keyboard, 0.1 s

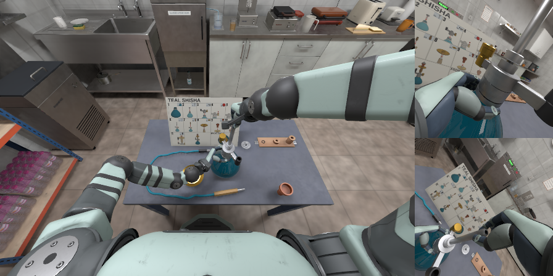R 99 378 325, 2 100 1, -18 -1 98, 2, tips 16 30 104, 13 53 105, 6 37 52, -8 36 47. L 97 613 327, 97 22 9, 9 0 -100, 50, tips 14 -11 104, 17 -70 106, 4 -76 105, -10 -85 102. Base. Head 0 55. Camera 1459, 0 82 57, 100 0 0

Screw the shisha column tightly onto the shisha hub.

R> w1 e11 x2 L> x15
